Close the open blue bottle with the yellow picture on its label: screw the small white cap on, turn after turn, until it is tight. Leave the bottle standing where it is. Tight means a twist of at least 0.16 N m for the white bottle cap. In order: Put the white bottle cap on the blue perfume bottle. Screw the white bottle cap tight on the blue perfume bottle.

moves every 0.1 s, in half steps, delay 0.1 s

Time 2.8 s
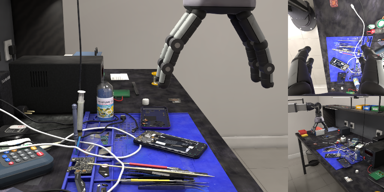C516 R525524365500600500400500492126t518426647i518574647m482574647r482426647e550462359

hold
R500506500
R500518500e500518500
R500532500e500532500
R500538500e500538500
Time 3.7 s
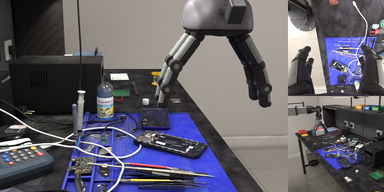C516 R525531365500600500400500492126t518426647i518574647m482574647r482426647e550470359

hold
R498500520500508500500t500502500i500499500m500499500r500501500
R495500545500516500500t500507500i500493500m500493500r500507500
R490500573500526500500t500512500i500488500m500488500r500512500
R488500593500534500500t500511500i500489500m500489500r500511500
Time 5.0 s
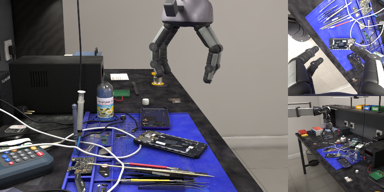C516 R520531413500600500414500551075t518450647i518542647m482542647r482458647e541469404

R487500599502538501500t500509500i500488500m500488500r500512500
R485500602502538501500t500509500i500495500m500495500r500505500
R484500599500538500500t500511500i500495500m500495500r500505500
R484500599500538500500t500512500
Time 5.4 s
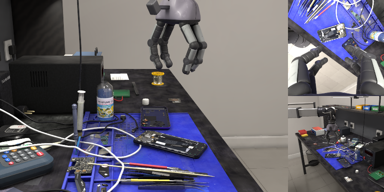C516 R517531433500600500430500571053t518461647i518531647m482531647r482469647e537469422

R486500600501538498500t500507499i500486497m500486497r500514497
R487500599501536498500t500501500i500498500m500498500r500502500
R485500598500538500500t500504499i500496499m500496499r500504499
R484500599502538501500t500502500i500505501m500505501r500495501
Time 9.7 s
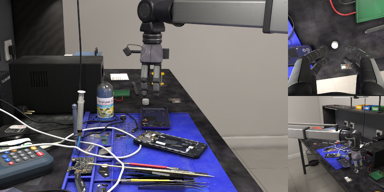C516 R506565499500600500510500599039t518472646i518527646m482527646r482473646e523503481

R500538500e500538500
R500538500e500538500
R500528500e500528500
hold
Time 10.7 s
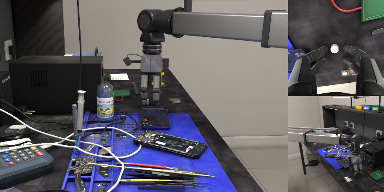C516 R506572499500600500510500599039t518472646i518527646m482527646r482473646e524511481

Rt500525490i500464484m500465484r500535484
Rt500532485i500458476m500458476r500542476
Ri500466480m500470482r500530482
Rt500528486i500465480m500474485r500526485
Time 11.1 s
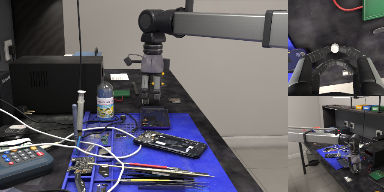C516 R506572498500600501510499599014t518483644i518513642m482505638r482495639e524511480

hold
Ri500464478
Ri500463477m500474483r500526483
hold
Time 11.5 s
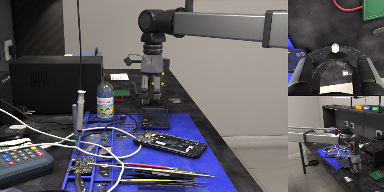C516 R506572498500600501510499599013t518484644i518514643m482505640r482495640e524511480

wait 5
R500498500
R500488500e501488503
R500474500e501474503
R502460501e501462503
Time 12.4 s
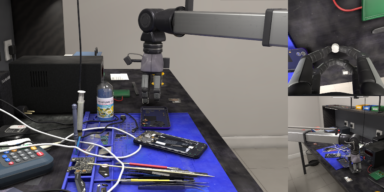C516 R506570498500600501510499599013t518484644i518514643m482505640r482495640e524509480

R500450500e501456503
R500440500e501452503
R500440500e499452502
R500440500e501454503
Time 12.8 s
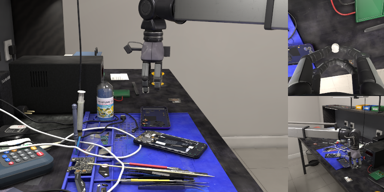C516 R506560498500600501510499599013t518484644i518514643m482505640r482495640e524499480

R500438500e501454503
R500440500e499454502
R500440500e499454502
R500442500e499454502
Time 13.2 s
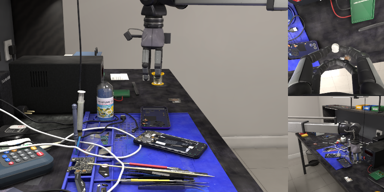C516 R506550498500600501510499599013t518484644i518514643m482505640r482495640e524489480

R500438500e499452502
R500440500e499452502
R500442500e499454502
R500442500e499454502
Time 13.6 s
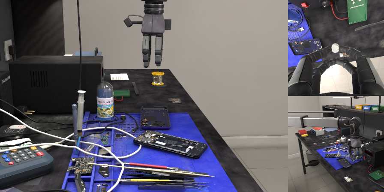C516 R506540498500600501510499599013t518484644i518514643m482505640r482495640e524479480

R500448500e499454502
R500460500e499460502
R500476500e499476502
hold
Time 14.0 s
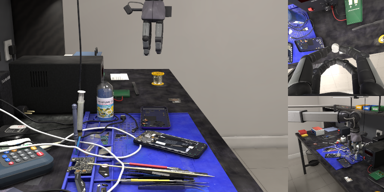C516 R506532498500600501510499599013t518484644i518514643m482505640r482495640e524471480

hold
hold
hold
R490500485498500499500
R478500466
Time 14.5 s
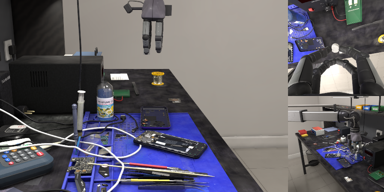C516 R506532498500600501510500599013t518484644i518514643m482505640r482495640e524471480

R465500445500502500500
R456500431
R451500424500502500500t500526487i500463476
R450500423
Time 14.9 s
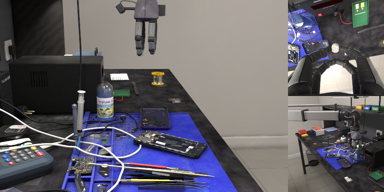C516 R499532486500600500511500599013t518484644i518514643m482505640r482495640e516471468

R450500423499502502500
R450500423
R450500423498502499500
R452500427498502499500
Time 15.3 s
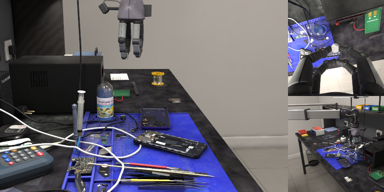C516 R488532470500600500513500599013t519484644i518514643m482505640r482495640e507471453

R460500440
R471500454
R486500476
hold
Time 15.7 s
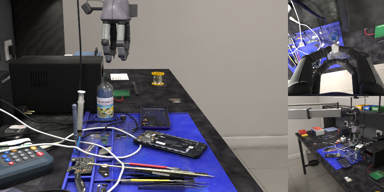C516 R481532459500600499513501599013t519484644i518514643m482505640r482495640e502471446

hold
hold
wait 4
R493500505
R484500507503498499500
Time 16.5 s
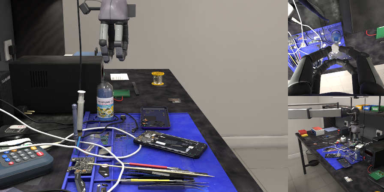C516 R481532458500600499513501599013t519484644i518514643m482505640r482495640e501471445

R484500507
hold
hold
R503500499
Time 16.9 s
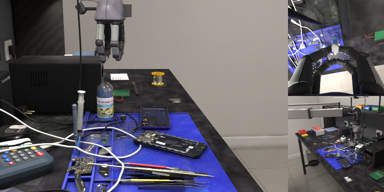C516 R478532459500600500512500599013t519484644i518514643m482505640r482495640e499471445

hold
R500500500
R500504500
R500518500e500518500
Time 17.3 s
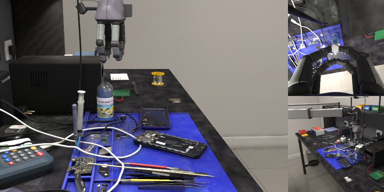C516 R479532459500600500512500599013t519484644i518514643m482505640r482495640e499471445

R500536500e502534501
R500550500e500546500
R500556500e500548500
R500550500e500548500
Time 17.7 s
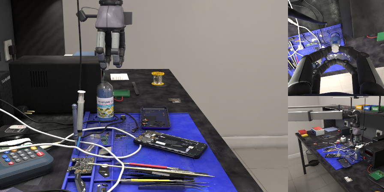C516 R479540459500600500512500599013t519484644i518514643m482505640r482495640e500480445

R500538500e500538500
hold
Rt500526486i500464478
R497506501
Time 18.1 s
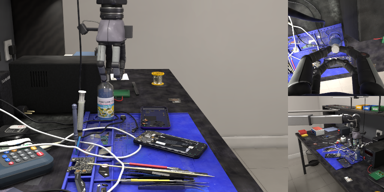C516 R479545459499600501513499599013t519484644i518514643m482505640r482495640e500484446

hold
hold
R497504498499514497500
R498504496499530497500
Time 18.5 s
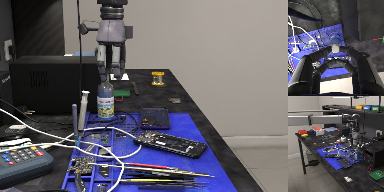C516 R479545459499600501513500599013t519485643i518514643m482505640r482495640e500484445

R497504494499550497500
R494504490499566497500
R493504489499574497500
R492504491498576496500
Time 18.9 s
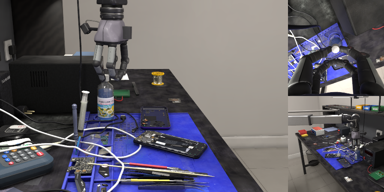C516 R478545458498600501543500591013t519485643i518514643m482505640r482495640e500484444

R491504492498576496500
R490504494498576496500
R489504496499576497500
R489504496498578499500
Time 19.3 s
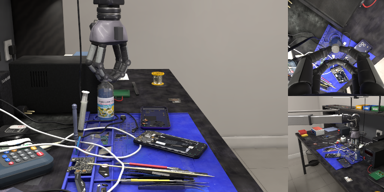C516 R477546456499600501582500557013t519485643i518514643m482505640r482495640e498484442

R488504498498576499500
R487504499497576498500
R487504502497574498500
R489504503497574498500t500520491i500471486m500479488r500521488
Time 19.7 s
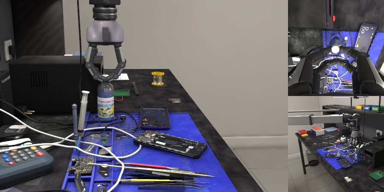C516 R474546455499600501600501501013t519484643i518514643m482505640r482495640e495484441

R491504504498562499500t500507498i500489497m500492497r500508497
R494504503498544499500t500499500i500500501m500500501r500500501
R496504502497524501500t500499500i500501500m500501500r500499500
R498502503497510501500t500499500i500502500m500501499r500499499
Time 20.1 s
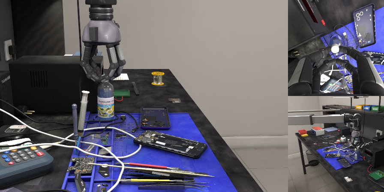C516 R473546455500600502594501466015t519483644i518514643m482506641r482494642e494485441

Rt500499500i500502500m500502499r500499499
Rt500498500i500502500r500498500
Rt500498500i500502500m500502500r500498500
Ri500501500
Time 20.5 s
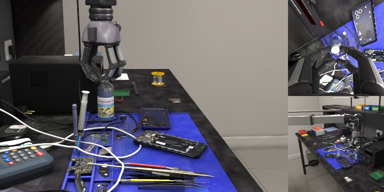C516 R473546456500600501592501462021t519480644i518517644m482508641r482492641e494485442

R501496498t500498501i500503501m500509503r500491502
R498494499t500498502i500505502m500512504r500488504
R498494499t500497502i500505502m500513504r500488504
Ri500504502m500509503r500491503
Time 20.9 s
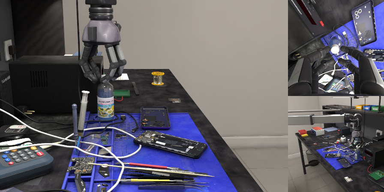C516 R472545456500600500592501462027t519478646i518521645m482517644r482483644e494484442

Rt500498501i500503501
Ri500502501m500503501r500497501
Rr500498501
hold
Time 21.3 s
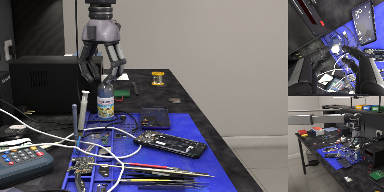C516 R472545455500600500592501462033t519476647i518524646m482524646r482476646e494484442

R503500499498486499500
R505500499498464499500
R510500499500438500500
R513500498500414500500
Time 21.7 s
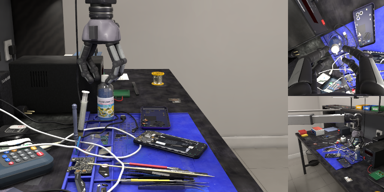C516 R473545455500600500597500478033t519475647i518525647m482524646r482475647e495484442

R516500500500400500500
R516500504500394500500
R515500506500396500500
R511500509500396500500
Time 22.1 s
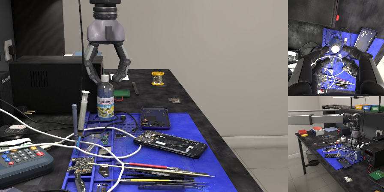C516 R476545455500600500593500537033t519475647i518525647m482524646r482475647e497484442

R510500510500396500500
R508500514500398500500
R506500513500410500500
R503500511500430500500t500502500i500499500r500501500
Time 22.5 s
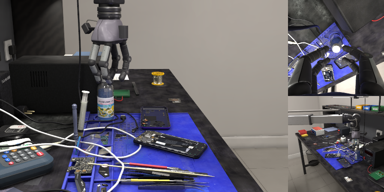C516 R478545457500600500545500589033t519475647i518525647m482524646r482475647e499484444

R501500505500458500500t500505500i500495500m500496500r500505500
R501500503500482500500t500506500
R500500500t500505500i500495500m500496500r500505500
Rt500506500i500495500m500496500r500505500
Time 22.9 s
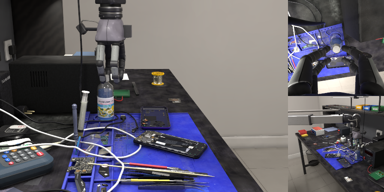C516 R479545459500600500511500599024t519480647i518521647m482521646r482479647e499484445

Rt500505500i500495500m500496500r500505500
Rt500505500i500495500m500496500r500505500
Rt500501500i500500499m500496501r500505500
Rt500500499i500500499m500496500r500505500
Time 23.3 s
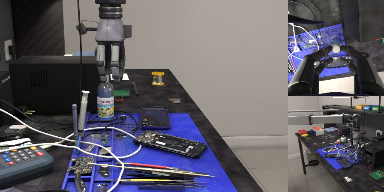C516 R479545459500600500512500599018t519485647i518518647m482517646r482485647e499484445

Rm500495500r500505500
Rm500495500
Rt500503499i500496499m500497499r500503499
Rt500516493i500478491m500480490r500520489
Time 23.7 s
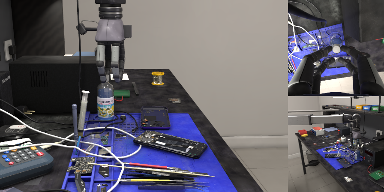C516 R478545459500600500512500599019t519484647i518519647m482512647r482490647e499484445

Rt500527486i500463479m500467478r500534477
Rt500532481i500457471m500463472r500537471
Rt500530482i500457472m500466475r500534474
Rt500530482m500466475
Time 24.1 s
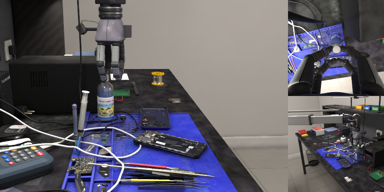C516 R478545459500600500512500599013t519487645i518517646m482506643r482496643e499484445

hold
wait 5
R500502500
R500508500
R500510500
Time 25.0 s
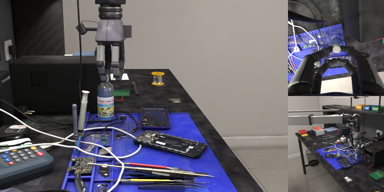C516 R478546459500600500512500599013t519487645i518517645m482506643r482497643e499484445

hold
hold
hold
hold
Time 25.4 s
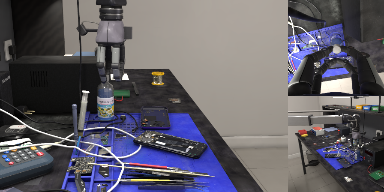C516 R479546459499600500512500599013t519488645i518517645m482506643r482497643e500485445

R498504499499514497500
R498504496499532497500
R497504494499552497500
R495504493499566497500
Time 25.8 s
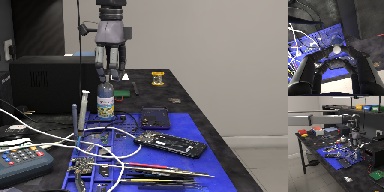C516 R478546458499600501530500595013t518488645i518517645m482506643r482497643e500485444

R492504493498576496500
R491502492498576496500
R490504494499576497500
R489504496498578499500
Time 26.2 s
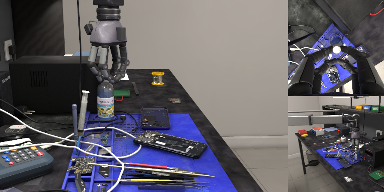C516 R477546456500600501574500567013t518488645i518517645m482506643r482497643e498485442

R489504498498576499500
R488502500497578498500
R488502500497578498500
R487502502498576499500
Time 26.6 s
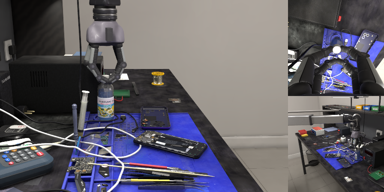C516 R475546455500600501596500527013t518488645i518517645m482506643r482497643e496485442

R487502502498576499500
R488504505498574499500t500523488i500466482m500473483r500527482
R492502507498560499500t500508497i500487496m500490496r500510496
R494502506498546499500t500499500i500500501m500500501r500499500
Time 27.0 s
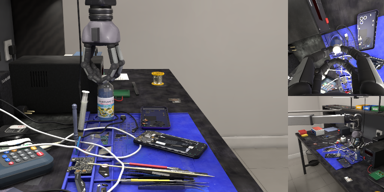C516 R472546456500600501597500476013t518487645i518517645m482506643r482496643e494485442

R495502504498526499500t500499500i500501500m500501500
Rt500499500i500501500m500501499r500499499
R500500500t500498499i500501499m500502499r500499499
Rt500494500i500505500m500507500r500493500
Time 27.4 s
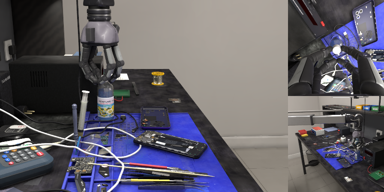C516 R472546456501600500592500461019t518484645i518519646m482509644r482494643e493485443

Rt500492501i500507500m500511502r500487502
Rt500494502i500505501m500511503r500487503
Rt500498501i500501501m500508502r500490503
Ri500498501r500494502
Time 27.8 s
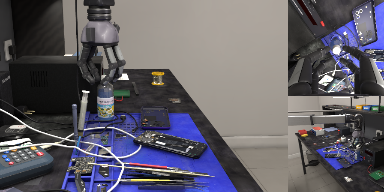C516 R472546456501600500592500461032t518477646i518525646m482519646r482482645e493485443

Rm500503501
Ri500498500
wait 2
R498500499
R498496499
R500492500
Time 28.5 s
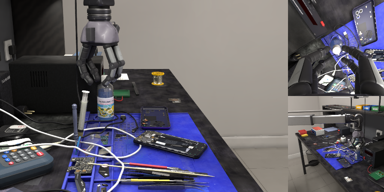C516 R472546456501600500592499461029t518478646i518523647m482522647r482478647e493485443

hold
hold
hold
hold
